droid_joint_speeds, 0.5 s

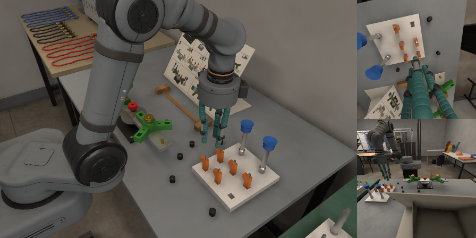R joints 39 -39 16 107 -18 67 41, 507 -97 993, -1 0 -100, -86 -51 1, 32. Torso joints 743. Base. Camera 108 -520 1523, 43 65 -63, 83 -56 0

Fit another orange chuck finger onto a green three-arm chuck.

[0.14, 0.32, 0.45, -0.46, 0.00, -0.01, -0.44, 0.75, 0.000, 0.000, 0.000, 0.000]
